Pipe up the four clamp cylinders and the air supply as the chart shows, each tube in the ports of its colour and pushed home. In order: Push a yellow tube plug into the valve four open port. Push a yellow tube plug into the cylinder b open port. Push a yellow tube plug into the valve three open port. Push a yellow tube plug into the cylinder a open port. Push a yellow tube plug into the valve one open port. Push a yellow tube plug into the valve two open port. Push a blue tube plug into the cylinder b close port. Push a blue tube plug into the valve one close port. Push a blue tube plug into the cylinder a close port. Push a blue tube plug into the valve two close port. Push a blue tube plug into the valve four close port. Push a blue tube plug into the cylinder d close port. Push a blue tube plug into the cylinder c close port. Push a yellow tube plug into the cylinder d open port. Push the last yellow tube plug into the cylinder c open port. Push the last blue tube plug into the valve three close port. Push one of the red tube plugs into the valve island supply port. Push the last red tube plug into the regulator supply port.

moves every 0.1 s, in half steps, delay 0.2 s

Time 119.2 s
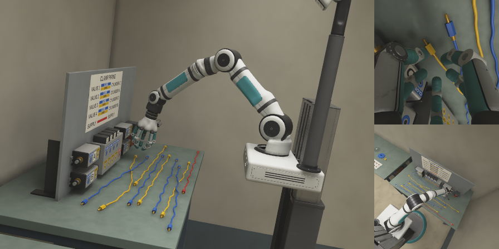C511 R461626718479598498508500400040t500465647i523492646m514520646r486520646l477492646e547506677

R515498496502498491500
R533500491501494481500
R550504486501490473500
R561506481502488468500
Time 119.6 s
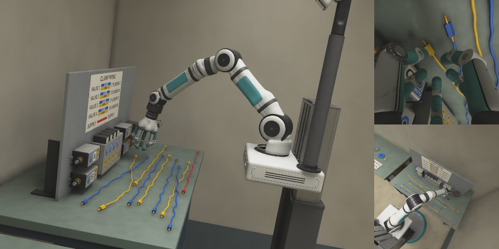C511 R465626717485599498510500401040t500465647i523492646m514520646r486520646l477492646e547506677

R555504483502490470500
R540502487501492475500
R523502494500496485500
hold
